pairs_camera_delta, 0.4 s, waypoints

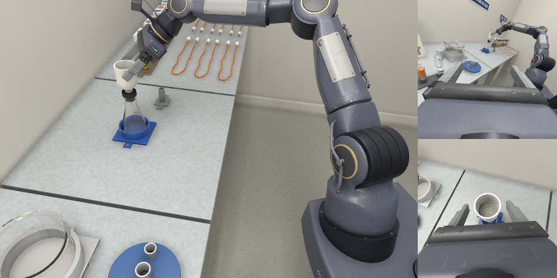R -226 -199 835, -73 60 32, -23 -66 72, 86. L 68 325 247, -40 -58 71, 89 -43 15, 110. Camera 664, 4 -74 -67

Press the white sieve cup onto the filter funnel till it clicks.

R: position x=+58 y=-52 z=-29 rotation rx=+0.0 ry=-0.1 rz=+0.0 | L: position x=+0 y=+0 z=+0
